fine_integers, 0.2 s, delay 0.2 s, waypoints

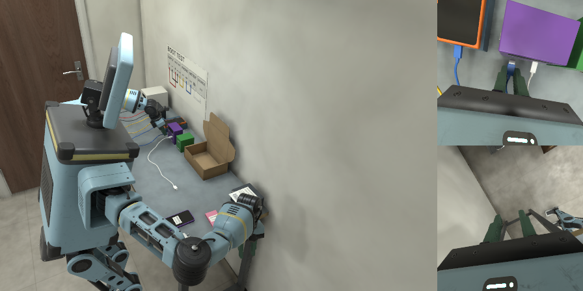R 421 -501 966, -7 -26 -96, -96 27 0, 36. L 506 471 909, 36 -1 -93, -1 -100 0, 15. Base. Camera -75 -969 1907, 47 67 -57, 85 -52 7
42145,-50124,96609,17637,-23233,2404,3646,50605,47138,90871,30869,-192,5673,1475,0,0,0

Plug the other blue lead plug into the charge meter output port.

42138,-50129,96606,17756,-23156,2421,3646,50694,47149,90930,30911,-270,5726,7,0,-29,0
